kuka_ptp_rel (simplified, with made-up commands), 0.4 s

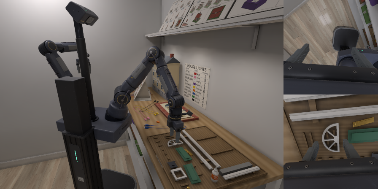R joints 61 23 -52 109 36 42 -77, -18 -570 939, 0 0 -100, -82 -58 0, 62. L joints -6 -9 -4 99 -21 91 2, 322 310 1231, 0 0 -100, 0 -100 0, 110. Torso joints 588. Base. Camera -807 -672 1471, 89 34 -32, 34 -94 -3

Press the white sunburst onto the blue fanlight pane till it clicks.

R: PTP_REL {A1 2.95, A2 2.94, A3 3.26, A4 0.31, A5 3.83, A6 -2.55, A7 -3.05}
